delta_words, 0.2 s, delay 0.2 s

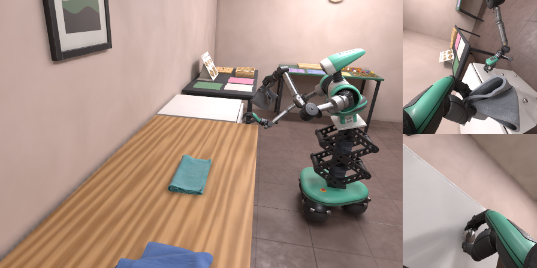R 404 871 2433, -92 34 19, -33 -94 8, 21, tips 15 28 124, 24 64 125, 6 65 125, -11 42 56, -22 42 51. L 472 528 2099, -55 83 6, -12 -1 -99, 8, tips 14 -32 124, 24 -55 125, 6 -55 124, -11 -43 56, -22 -42 51. Base. Camera 1540, 1 39 92, 100 -3 0

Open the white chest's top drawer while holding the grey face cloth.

R right 31 up 4 near 6 tipleft 1 close 15t504534485i497480493m499486494r500500500l501499501 L right 1 up 1 tipaway 0 close 8t503478492i498508497m499508496r500500500l500500500 B500500500
